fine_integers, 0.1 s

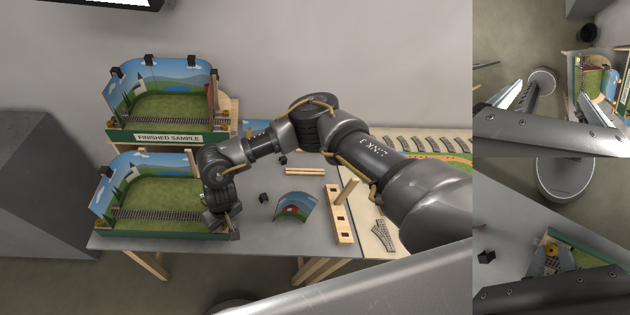R 394 -45 82, 0 0 -100, -40 91 0, 24. L 331 400 498, 0 -1 -100, 82 -57 0, 110. Base. Head -14 52. Camera 123 -18 769, 60 -15 -79, -24 -97 0
39412,-4475,8228,6474,-30720,-40,2401,33076,40037,49797,27816,14495,-35,11000,0,0,0,-2450,9069

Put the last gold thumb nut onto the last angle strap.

39418,-4452,8240,6337,-30744,-44,0,33075,40038,49795,27816,14496,-31,11000,2,0,5,-2454,9069
